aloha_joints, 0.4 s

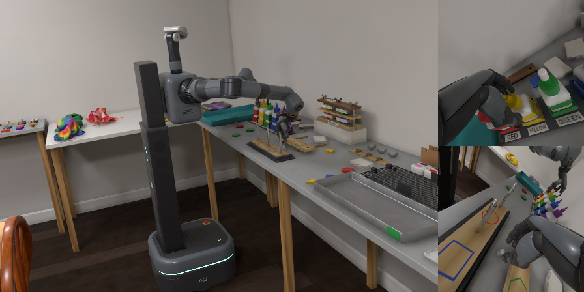R joints 48 95 -60 104 134 -64 -82, 471 -355 55, 1 0 -100, 2 100 0, 21, tips 17 28 124, 25 65 124, 6 66 124, -13 40 67. L joints 54 58 -54 116 41 -84 75, 608 150 130, 0 0 -100, -99 -17 0, 50, tips 17 -13 124, 27 -80 125, 6 -80 124, -13 -41 67. Torso joints 588. Base. Camera -482 -2172 669, 30 91 -29, 93 -34 -10
[0.934, 1.009, -0.947, 2.025, 0.714, -1.467, 1.309, 0.52, 0.017, -0.013, 0.124, 0.027, -0.080, 0.125, 0.006, -0.080, 0.124, -0.013, -0.041, 0.067, 0.833, 1.660, -1.044, 1.809, 2.335, -1.119, -1.439, 0.22, 0.017, 0.028, 0.124, 0.025, 0.065, 0.124, 0.006, 0.066, 0.124, -0.013, 0.040, 0.067, 0.588, 0.000, 0.000, 0.000]

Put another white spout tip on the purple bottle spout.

[0.934, 1.010, -0.947, 2.025, 0.714, -1.467, 1.309, 0.37, 0.017, -0.021, 0.124, 0.025, -0.070, 0.125, 0.006, -0.072, 0.124, -0.013, -0.041, 0.066, 0.788, 1.623, -1.062, 1.797, 2.309, -1.075, -1.476, 0.13, 0.017, 0.034, 0.124, 0.025, 0.061, 0.124, 0.006, 0.061, 0.124, -0.013, 0.040, 0.067, 0.588, 0.000, 0.000, -0.001]
